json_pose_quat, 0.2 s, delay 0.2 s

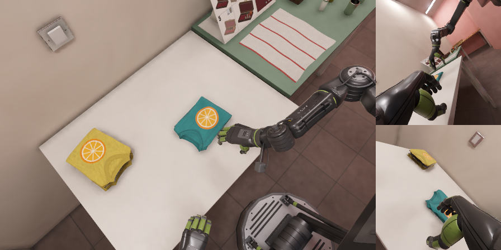R 488 41 107, 8 3 -100, 94 33 9, 70, tips 15 4 124, 21 89 125, 4 89 125, -13 89 121, -28 91 109. L 365 314 82, 23 -52 -82, -34 75 -57, 34, tips 15 -23 124, 21 -71 125, 4 -71 125, -13 -72 121, -27 -73 110. Base. Camera 369 337 942, 32 -26 -91, -70 -72 -4
{"right": {"position": [0.488, 0.041, 0.107], "rotation": [0.025, 0.579, 0.814, 0.037], "gripper": 0.070, "thumb": [0.015, 0.004, 0.124], "index": [0.021, 0.089, 0.125], "middle": [0.004, 0.089, 0.125], "ring": [-0.013, 0.089, 0.121], "little": [-0.028, 0.091, 0.109]}, "left": {"position": [0.365, 0.314, 0.082], "rotation": [0.059, -0.200, 0.934, -0.290], "gripper": 0.034, "thumb": [0.015, -0.023, 0.124], "index": [0.021, -0.071, 0.125], "middle": [0.004, -0.071, 0.125], "ring": [-0.013, -0.072, 0.121], "little": [-0.027, -0.073, 0.110]}, "base": [0.000, 0.000, 0.000]}

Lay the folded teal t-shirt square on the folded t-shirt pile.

{"right": {"position": [0.494, 0.041, 0.104], "rotation": [0.022, 0.579, 0.814, 0.035], "thumb": [0.015, 0.005, 0.124], "little": [-0.027, 0.091, 0.109]}, "left": {"position": [0.371, 0.314, 0.079], "rotation": [0.055, -0.201, 0.934, -0.289], "ring": [-0.012, -0.071, 0.121], "little": [-0.028, -0.073, 0.110]}, "base": [0.002, 0.000, -0.002]}
